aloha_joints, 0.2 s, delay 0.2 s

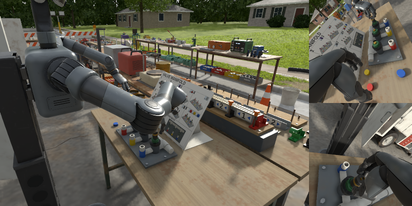R joints 41 58 -49 104 105 -89 -92, 449 -178 141, 0 0 -100, -76 65 0, 34, tips 17 22 124, 26 72 125, 6 72 124, -13 40 66. L joints 53 102 -71 123 121 -37 -48, 463 298 205, 0 0 -100, -45 89 0, 69, tips 17 -4 124, 27 -89 125, 6 -90 125, -13 -40 66. Torso joints 768. Base. Camera -14 -903 665, 49 78 -39, 85 -53 0
[0.930, 1.783, -1.240, 2.149, 2.115, -0.642, -0.836, 0.72, 0.017, -0.004, 0.124, 0.027, -0.089, 0.125, 0.006, -0.090, 0.125, -0.013, -0.040, 0.066, 0.724, 1.011, -0.862, 1.813, 1.840, -1.562, -1.606, 0.35, 0.017, 0.022, 0.124, 0.026, 0.072, 0.125, 0.006, 0.072, 0.124, -0.013, 0.040, 0.066, 0.768, 0.000, 0.000, 0.000]

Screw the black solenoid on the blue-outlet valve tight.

[0.930, 1.782, -1.240, 2.148, 2.115, -0.643, -0.836, 0.72, 0.017, -0.004, 0.124, 0.027, -0.089, 0.125, 0.006, -0.089, 0.125, -0.013, -0.041, 0.066, 0.725, 1.008, -0.863, 1.810, 1.839, -1.564, -1.608, 0.25, 0.017, 0.028, 0.124, 0.025, 0.064, 0.125, 0.006, 0.072, 0.124, -0.013, 0.040, 0.066, 0.768, 0.000, 0.000, 0.000]
